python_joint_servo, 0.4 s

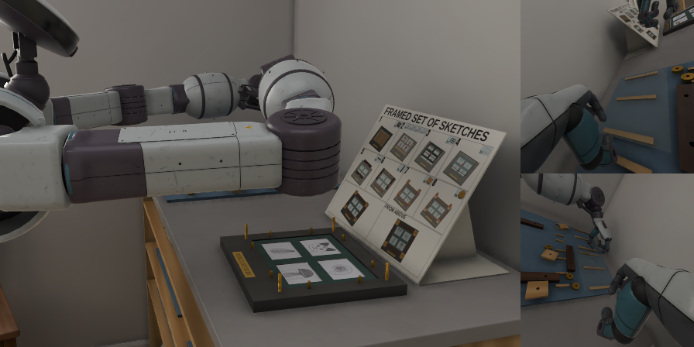R joints 128 21 -80 95 70 -63 33, 793 173 125, 7 7 -99, 71 70 10, 16, tips 24 33 133, 26 84 135, 8 55 93. L joints 124 49 -83 46 125 -71 -65, 943 479 43, 8 -12 -99, -56 82 -14, 16, tips 24 -32 133, 26 -84 135, 8 -54 93. Torso joints 279. Base. Camera 167 -1109 427, 38 89 -24, 92 -39 0
right.servo_j([2.227, 0.360, -1.393, 1.652, 1.226, -1.106, 0.572])
right.gripper.move(0.016)
right.move_thumb(0.024, 0.033, 0.133)
right.move_index(0.026, 0.084, 0.135)
right.move_middle(0.008, 0.055, 0.093)
left.servo_j([2.165, 0.852, -1.445, 0.795, 2.184, -1.240, -1.137])
left.gripper.move(0.016)
left.move_thumb(0.024, -0.032, 0.133)
left.move_index(0.026, -0.084, 0.135)
left.move_middle(0.008, -0.054, 0.093)
torso.move(0.279)
base.move(0.000, 0.000, 0.000)

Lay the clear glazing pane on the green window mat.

right.servo_j([2.203, 0.162, -1.403, 1.281, 1.238, -1.008, 0.402])
right.move_middle(0.009, 0.055, 0.093)
left.servo_j([2.168, 0.857, -1.447, 0.806, 2.179, -1.235, -1.130])
left.move_index(0.026, -0.083, 0.136)
